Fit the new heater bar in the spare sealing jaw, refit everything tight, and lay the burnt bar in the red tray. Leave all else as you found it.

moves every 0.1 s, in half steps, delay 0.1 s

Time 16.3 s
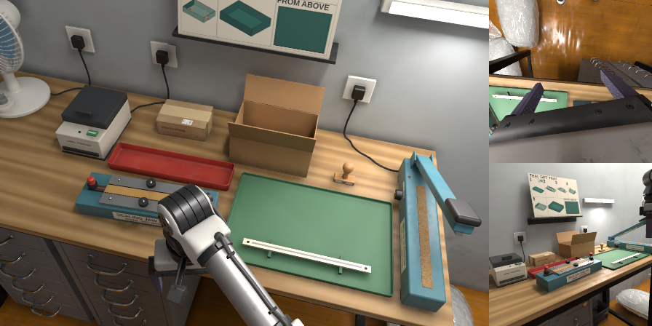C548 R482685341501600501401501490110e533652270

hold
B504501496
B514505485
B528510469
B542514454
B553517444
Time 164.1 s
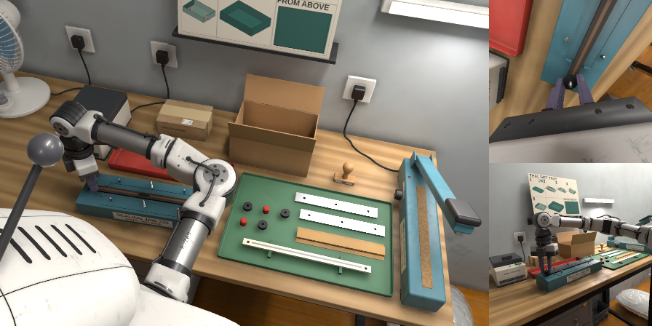C548 R407721427500600500556500417024e491675393

R500500500498380501500
R500500500500382500500e496506502
R500500500500382500500
R500500500500380500500e496506502
R500500500499380503500
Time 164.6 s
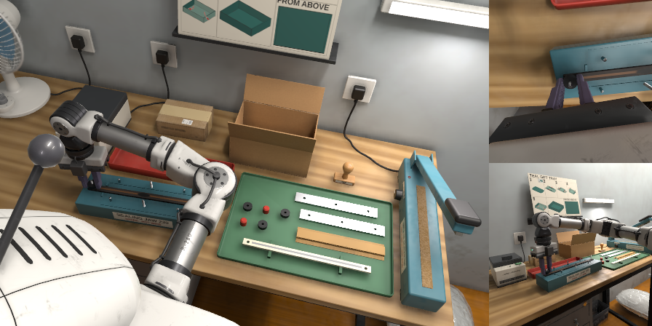C548 R407721427500600500600500505024e490679394

R500500500499380503500e501512502
R500500500499388503510
R499500498501426502508
R499500498500474500500
R499500498498538501500e501490497
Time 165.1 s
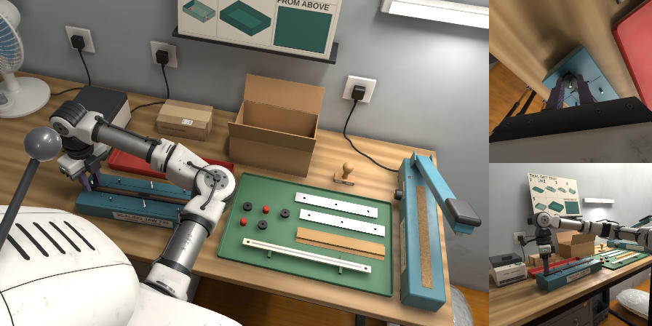C548 R407721427500600500556499583024e490681394

R500500500498588501500
R501500502500616500500
R500498500502620499500e502486499
R500500500501620497500
R500500500499620498500e504488498
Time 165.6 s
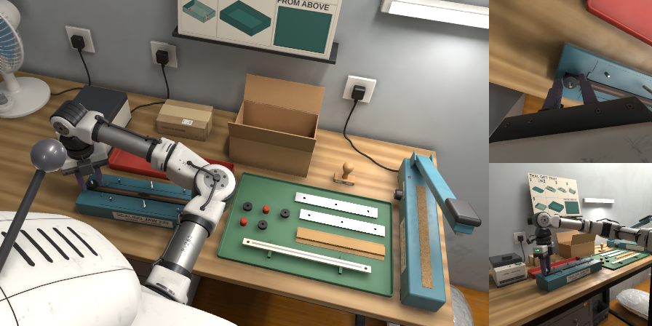C548 R407721427500600500595500530032e490680394

R500502500500620500500
R500500500500620500500e501484497
R500500500499620498500
R500500500499620498500e501482497
R500500500499620498500
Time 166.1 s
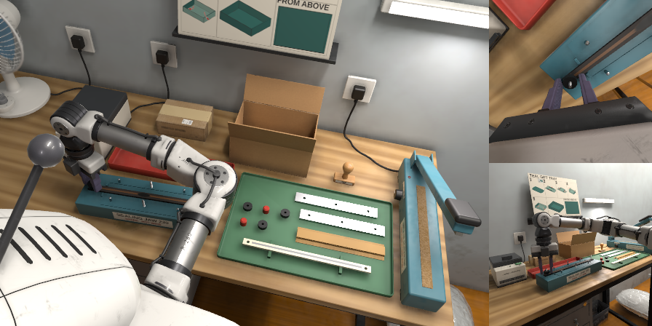C548 R407721427500600500574500433032e491676393

R500500500502620499500e503482496
R500500500500620500500
R500500500499620498500e498478496
R500500500499620498500
R500500500501620497500
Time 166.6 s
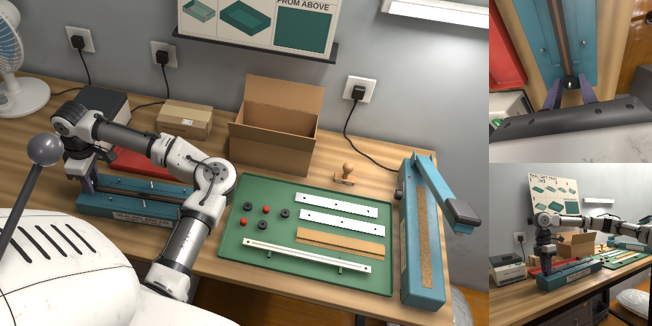C548 R407721427500600499479499402032e491672393

R500498500500618500500e503484496
R500498500500620500500
R500500500500620500500e501472493
R500502500499620498500
R501500502502620499500
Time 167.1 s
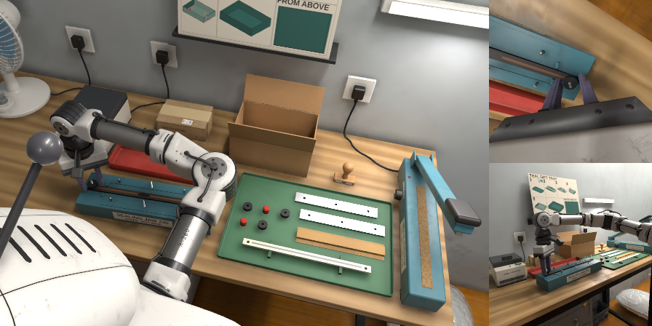C548 R407721427500600500405500468032e491667392

R500500500500620500500e499476494
R500500500500620500500
R500498500499620498500e496470493
R500500500499620498500
R500500500499620498500e496468491
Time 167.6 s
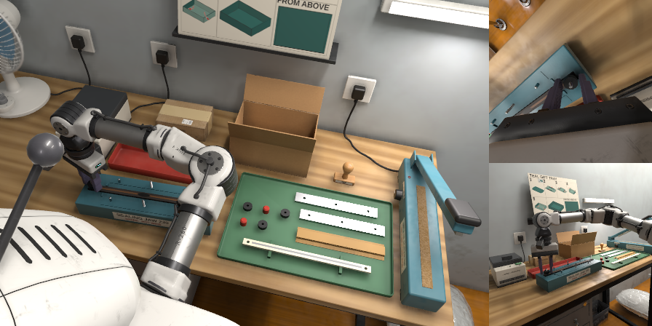C548 R407721427500600500424500566032e491661390

R500500500500620500500
R500498500502612499500e495468489
R500500500502572499500
R500500500500530500500
hold
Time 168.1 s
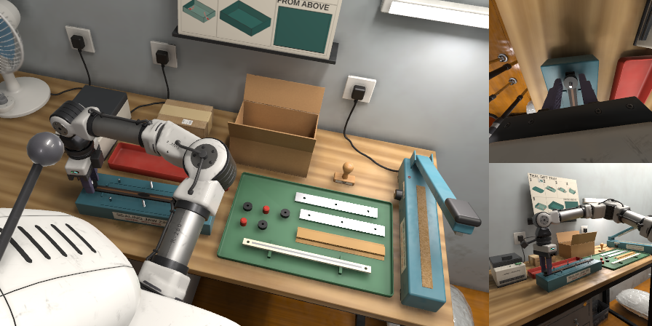C548 R407721427500600500507500600032e489654388

hold
R501500502500498500484
R501500502500490500500
R500500500500452500500
R500500500500410500500e505522506
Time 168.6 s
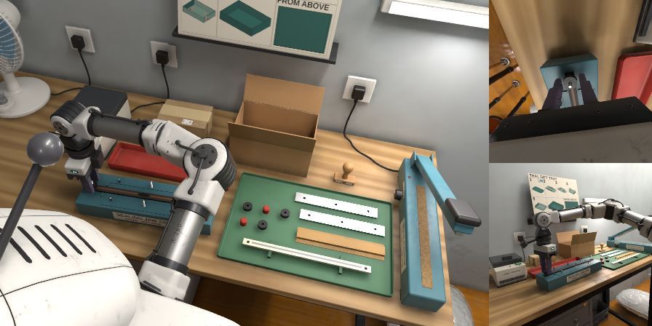C548 R407721427500600500507500600032e489655388

R500500500500386500500
R500500500500382500500e505526506
R500500500501382502500
R500500500499380503500e505524506
R500500500499380503500
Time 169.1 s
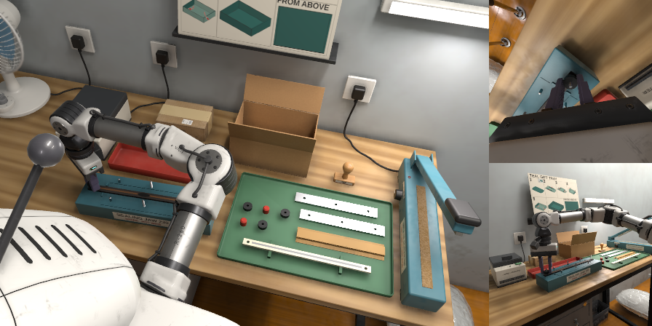C548 R407721427500600500426500568024e490661390

R500500500501380502500e503522505
R500500500501380502500
R500500500501380502500e503524505
R500500500499380503500
R500500500499380503500e502520504
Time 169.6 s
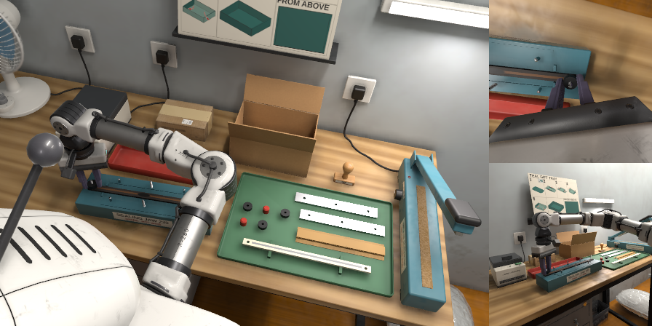C548 R407721427500600500404500471024e491667392

R500500500499382503500
R500500500501382502500e499514503
R500500500501380502500
R500500500498380501500e497514504
R500500500498380501500
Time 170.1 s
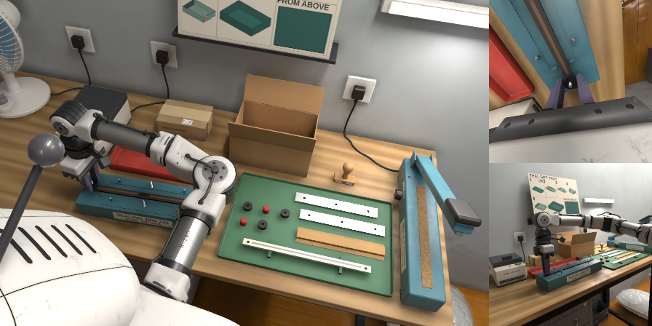C548 R407721427500600500476500403024e491672393

R500500500498380501500e497514504
R500500500499380503500
R500500500499380503500e501514502
R500500500499380503500
R500500500500380500500e496508502
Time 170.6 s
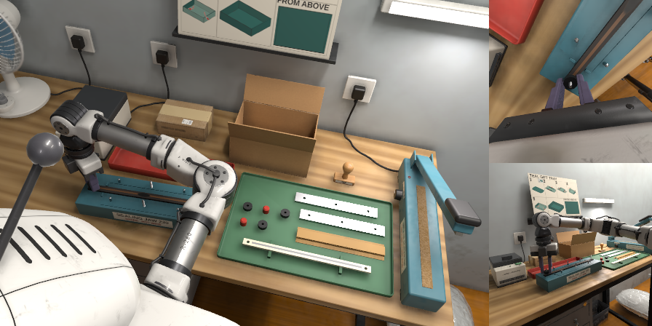C548 R407721427500600499572500430024e491677393

R500500500500382500500
R500500500501382502500e503512501
R500500500501380502500
R500500500499380503500e498506501
R500500500499380503500
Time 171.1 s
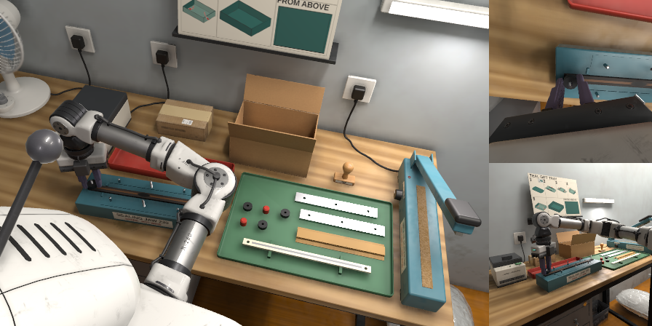C548 R407721427500600500597500526024e490679394

R500500500499388503510
R500500500501424502508e503506501
R500500500500474500500
R500500500500536500500
R500502500500582500500e501496497
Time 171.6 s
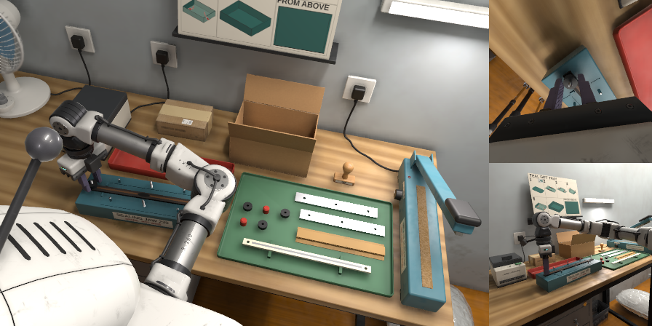C548 R407720427500600500554499584034e490681394

R500500500500608500500
R500498500500612500500e504492498
R500496500500612500500
R500500500500612500500e505488497
R500504500499612498500
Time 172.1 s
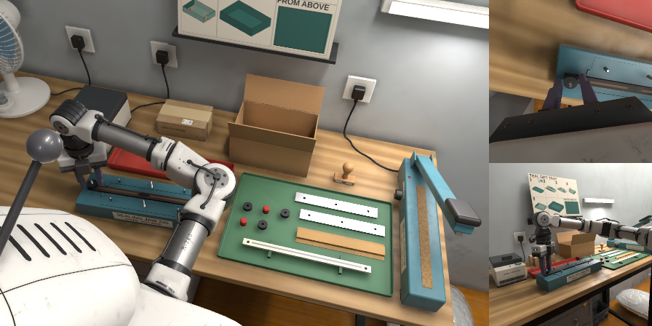C548 R407720427500600500599500516032e490679394

R500500500499612498500e501484497
R499498498499612498500
R500500500500612500500e503484496
R500500500500612500500
R500500500501612497500e501484497
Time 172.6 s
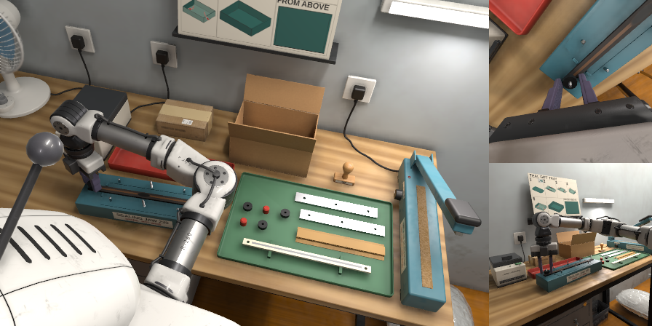C548 R407721427500600499569500427032e491676393

R500498500499612498500
R500500500499610498500e501484497
R500500500500612500500
R500500500502604499484e498478496
R500500500500568500500
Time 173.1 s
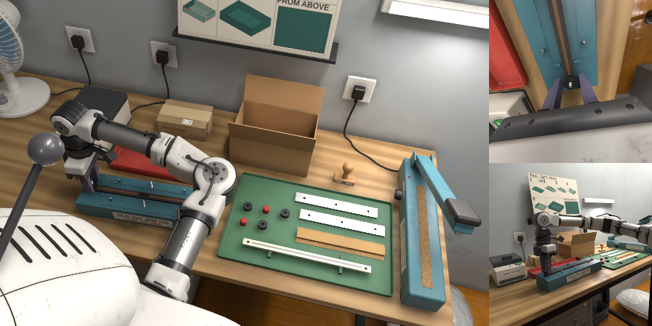C548 R407721427500600500479500402032e491673393

R500500500500520500500
R500500500500460500500
R500500500500416500500e497512504
R500500500498394501500
R500500500498390501500e499512503
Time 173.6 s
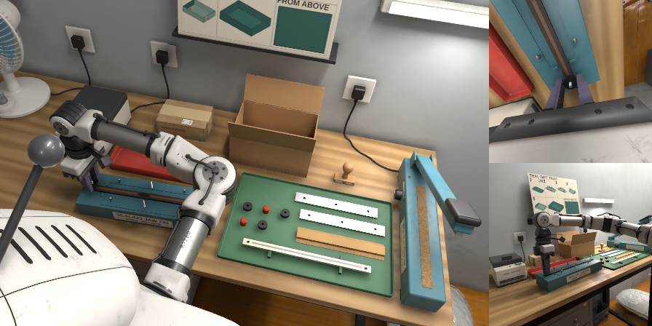C548 R407721427500600500477500403024e491673393

R500500500499388503490
R500500500501388502500
R500500500501388502500e499516503
R500500500500388500500
R500500500498388501500e496506502
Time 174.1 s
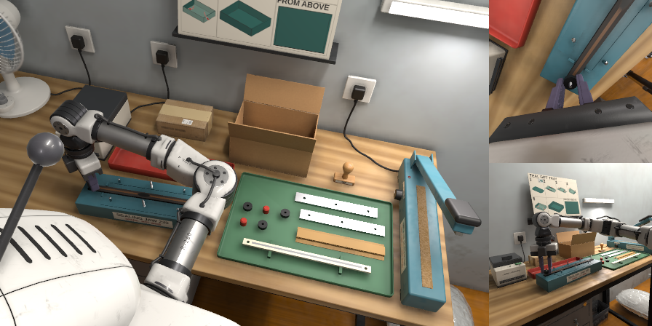C548 R407721427500600500567500425023e491677394

R500500500499390503500
R500498500499390503500e498506501
R500498500501390502500
R500498500501388502500
R500496500499388503500e501510502
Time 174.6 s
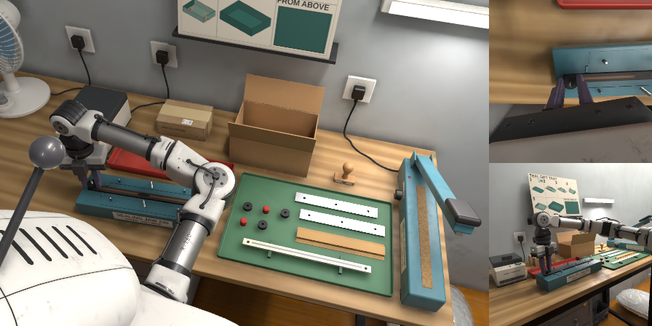C548 R407721427500600500599500512023e490679394

R500496500499388503500
R500498500500396500500
R499502498500432500500e500506500
R500500500500472500500
hold
